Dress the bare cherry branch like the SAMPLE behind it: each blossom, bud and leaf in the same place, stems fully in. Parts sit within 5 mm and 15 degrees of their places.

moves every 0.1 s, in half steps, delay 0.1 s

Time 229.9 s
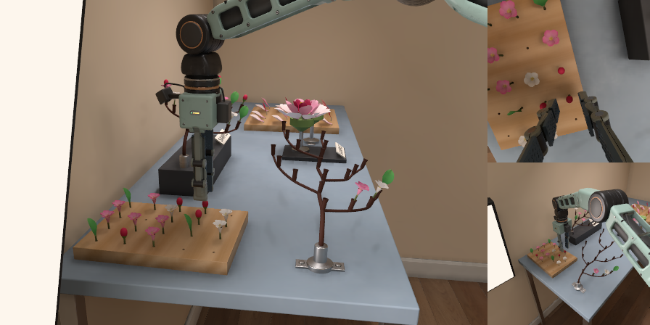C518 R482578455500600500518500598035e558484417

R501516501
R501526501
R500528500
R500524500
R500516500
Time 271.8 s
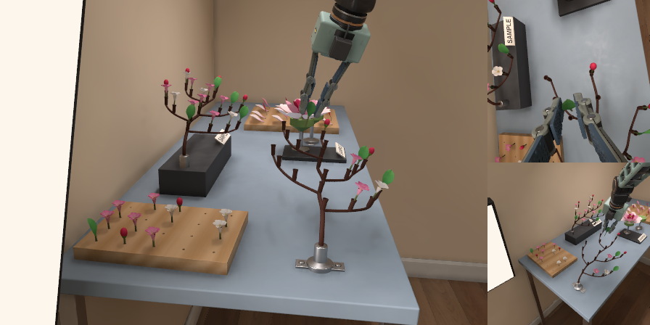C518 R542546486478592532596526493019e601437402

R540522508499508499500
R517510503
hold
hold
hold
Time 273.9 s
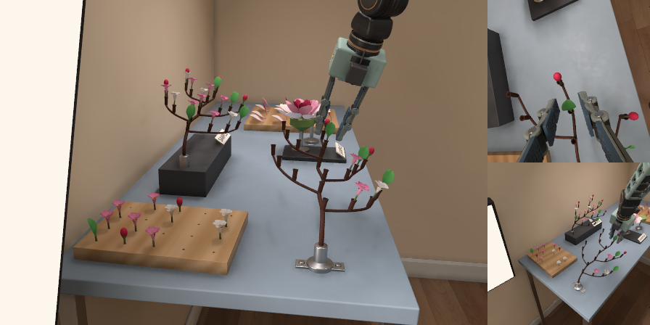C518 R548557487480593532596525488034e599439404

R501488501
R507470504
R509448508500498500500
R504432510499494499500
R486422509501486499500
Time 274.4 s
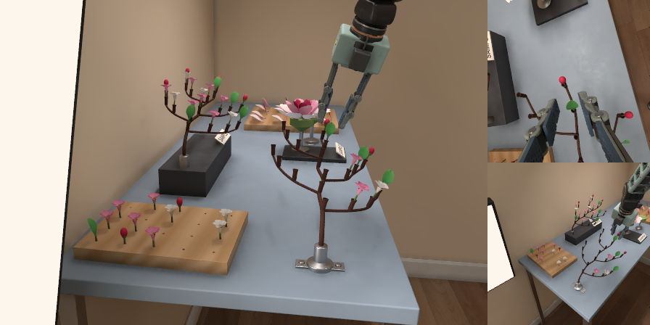C518 R549547489479593531596525490034e603437402

R458420503504474496500
R435434492506466494500
R415452484506462494500
R406472476506462494500
R402492471507462496500
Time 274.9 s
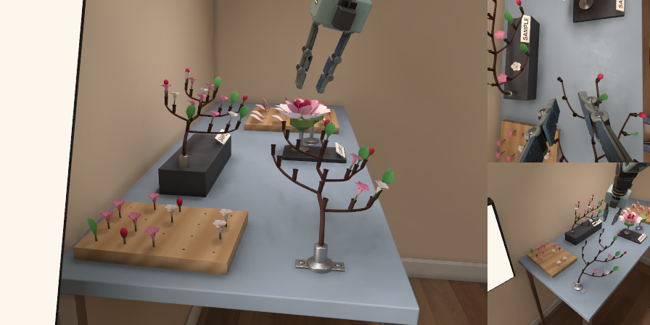C518 R531531486474592528596520521034e601437401

R403508467506462497500
R406518464504462496500
R406526464506462497500
R406532464507462496500
R409534464507462496500e459532525
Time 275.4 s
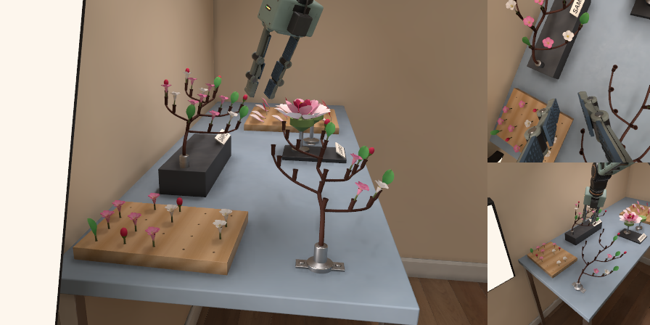C518 R505536477469592523583514554034e589444405

R412538467506462497500
R413542468506462497500
R415546467506462497500
R415550467506462497500
R418556473506462497500
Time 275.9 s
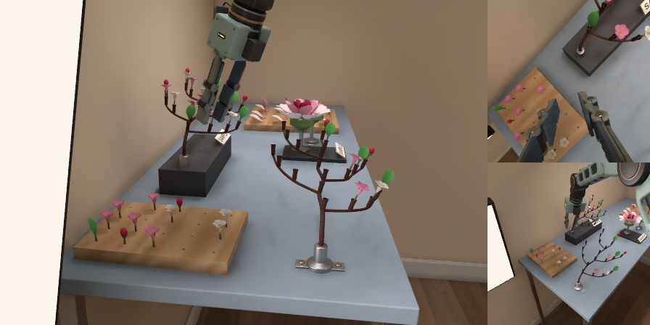C518 R482548468466593516558508581034e576456412

R422560474506462497500
R425562477506462497500
R429570478507462496500
R436580482507464496500
R452578486504470499500
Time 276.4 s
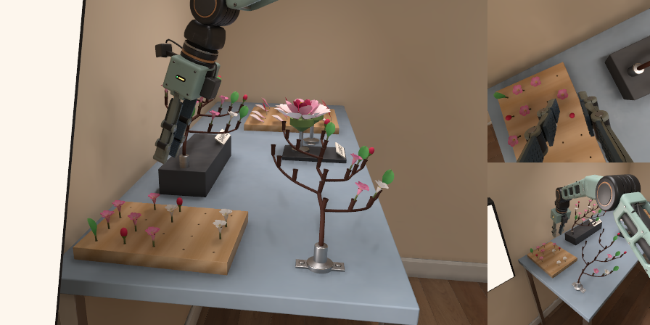C518 R462567461467594508526501596034e561478418

R470568493503482500500
R487544499
R496518499
hold
R500498500500500500500
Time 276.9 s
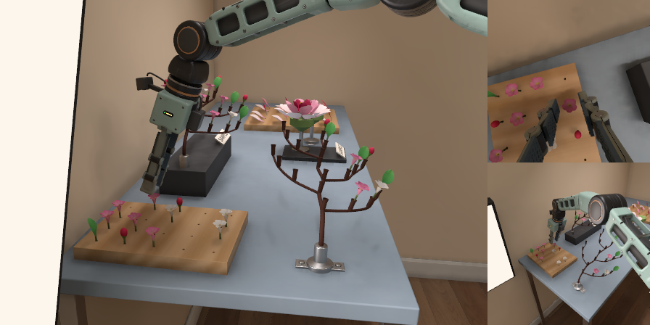C518 R458577460466594507518500598034e557487419

hold
hold
R501510499
R501518499
R501526499
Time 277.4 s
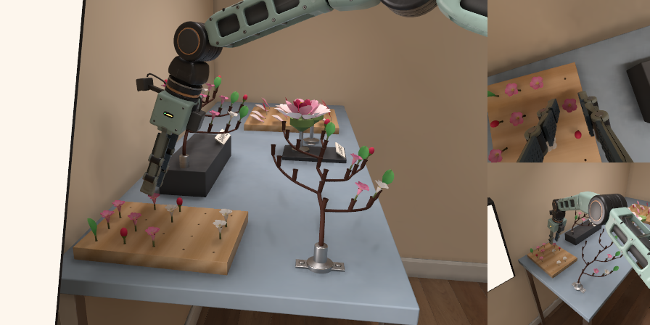C518 R458579460466594507518500598034e557488419

R500528500
R501524501
R499516501
R500510500
hold
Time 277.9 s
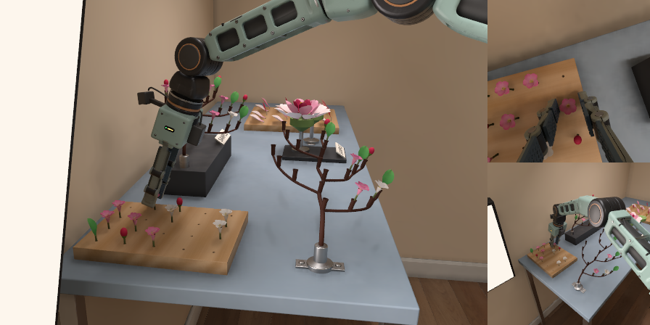C518 R458584460466594507518500598034e556490419

hold
hold
R500500500500500500488
hold
hold
hold
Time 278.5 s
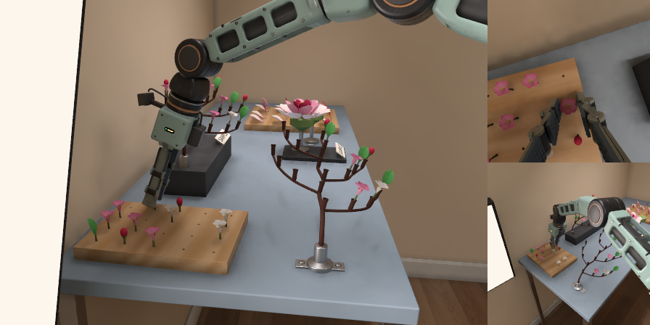C518 R458584460466594507518500598025e557490419

R500488500
R500468500
R504446501499504501500
R514432505497510500500
R528426508496520501500
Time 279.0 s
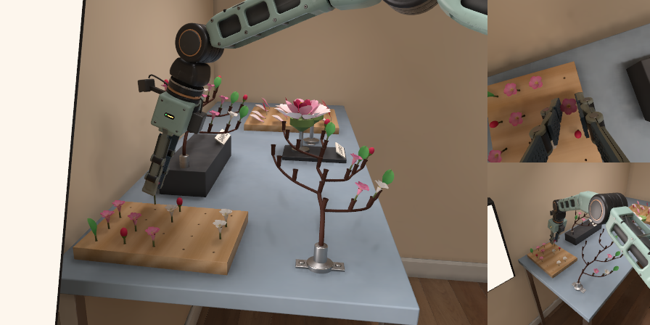C518 R459574461466594507522500598024e559484419

R541432512493530501500
R551438516492536500500
R558446518490536502500
R564448518492536503500
R568450519493536501500
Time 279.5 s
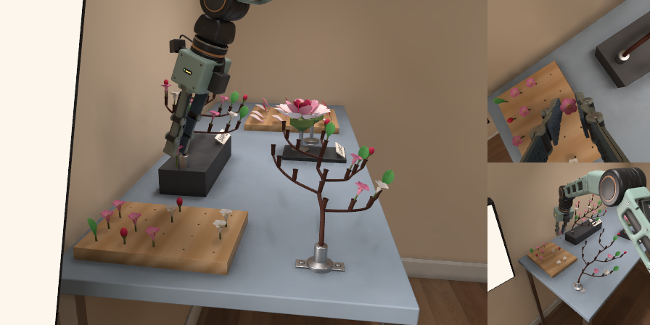C518 R473557465467594511551508586024e569465415

R569454515492538500500
R569458512492538500500
R568460511490536502500
R572462509490536502500
R576468510492536500500
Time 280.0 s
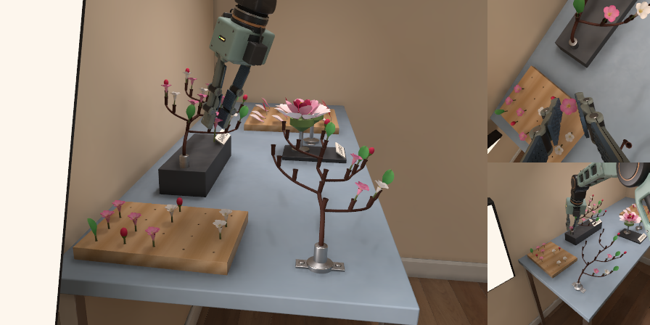C518 R495544469470594515579516559024e581450409

R576476508492536500500
R578484509492536500500
R582492510492536500500
R581500509492536500500
R581506509490536502500
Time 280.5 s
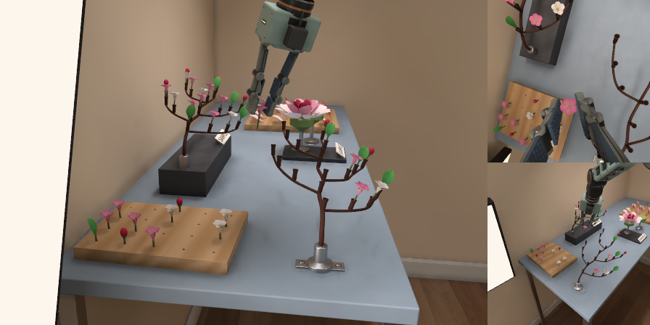C518 R515542471474595517593520530024e593441403

R581512512490536502500
R581516512492536500500
R578518512493536501500
R579522510493536501500
R574526510492530500500
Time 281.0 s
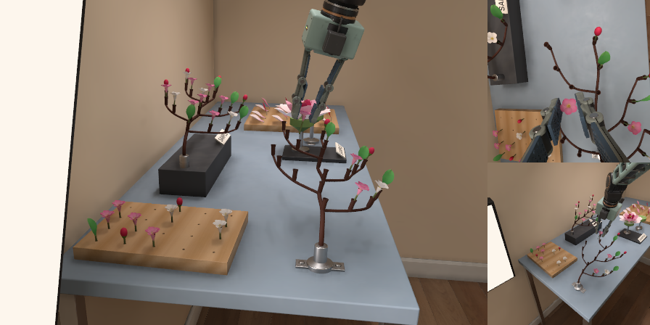C518 R537546474478596519597523495024e601437400

R558528509494520500500
R541524507499510499500
hold
hold
hold
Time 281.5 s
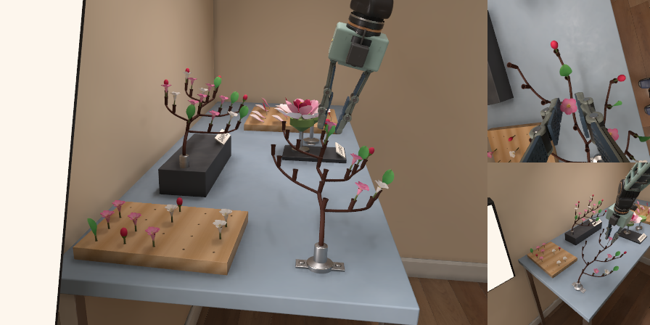C518 R546550475480596518596523485024e603436401

hold
R499508499
R497514497
R494520497
R493524496
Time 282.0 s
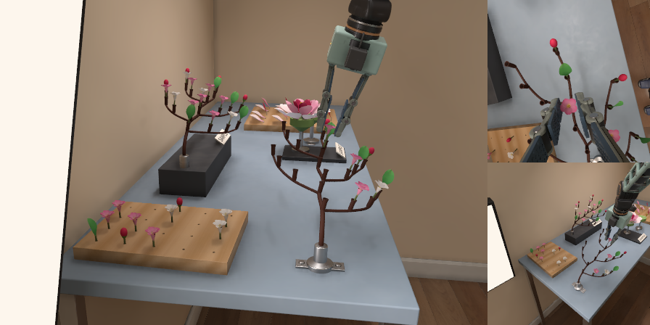C518 R545553474480596518596523485024e601437401

R494526494
R496520496
R499512499
hold
hold
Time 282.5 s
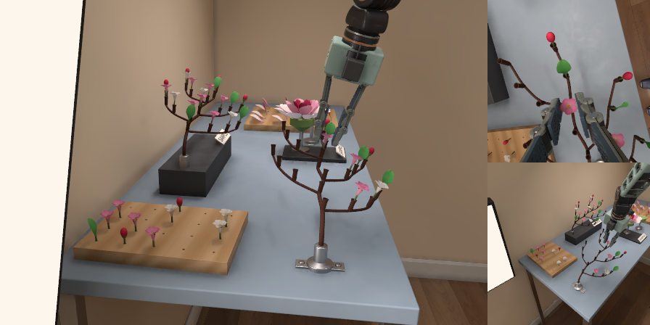C518 R544557474480596519596523485024e600438402

R499506499499500499510
hold
hold
hold
R504488501
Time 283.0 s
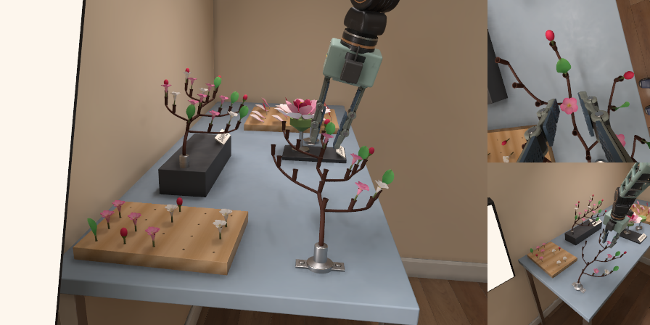C518 R544557474480596518596522485035e599438403

R507470504
R506448503500494500500
R499432501500482497500
R486428495500472494500
R472438483500466492500
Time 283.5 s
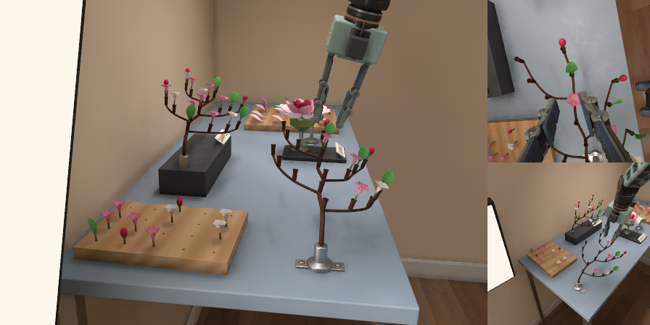C518 R544543474480597516598521497035e604435399

R457450475501464493500
R447466468501464493500
R443480464500464492500
R440494461500462492500
R443506461501462493500
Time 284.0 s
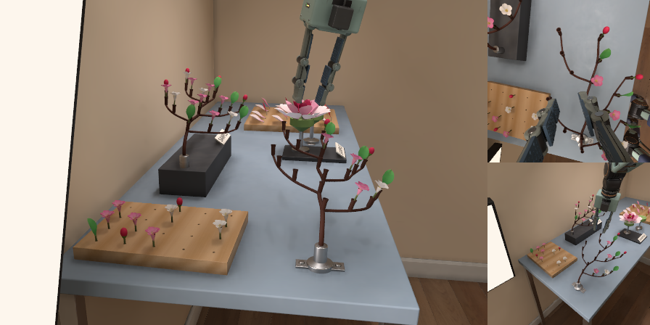C518 R530535465483598510594513531035e600437399

R443516461500464494500
R443522464500464494500
R446530464501464493500
R449536464501464493500
R449538467500464494500
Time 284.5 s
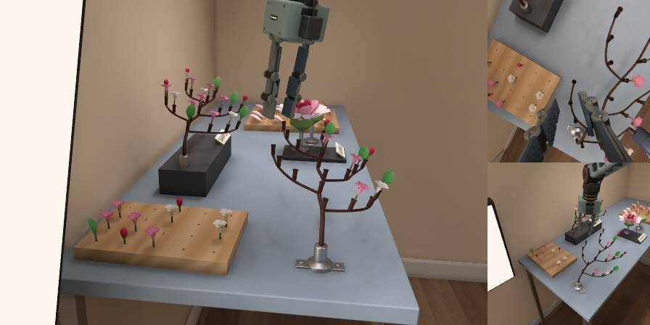C518 R515542455487599505579507562035e590442402

R450542471500464494500
R453546471501464493500
R454548469500464492500
R457550475500464494500
R459554476500464494500
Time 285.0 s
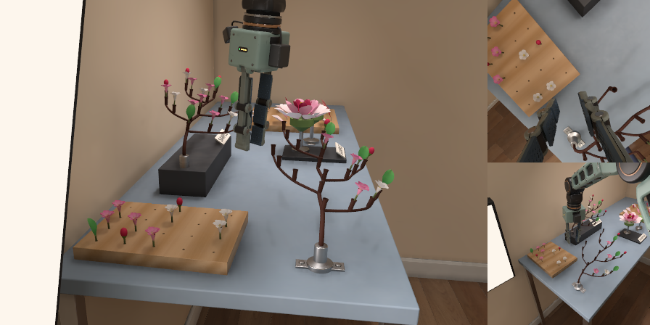C518 R502554447493600501553503585035e578451406

R463558478501464493500
R466560481501464493500
R473564485500462494500
R480564489501468496500
R487558493500480497500
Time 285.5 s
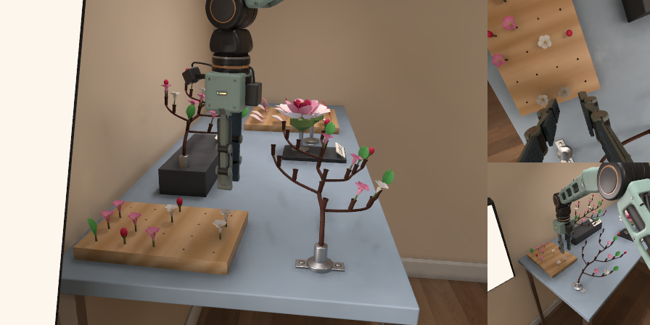C518 R494571442499600500522500598035e567463409

R496542496501490499500
R500520500
R500502500
hold
hold
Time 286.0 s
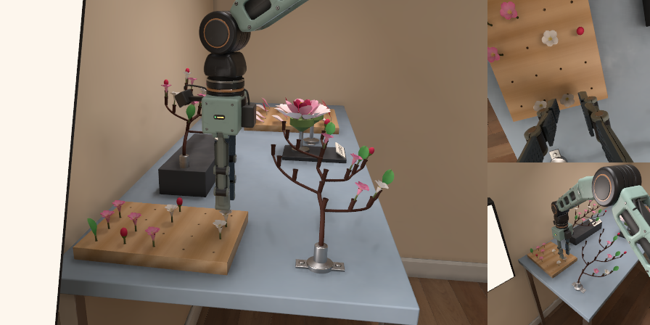C518 R493577442500600501518499598035e565466409

R500500500
R500502500
R500510497
R500518497
R500526497
R500528500
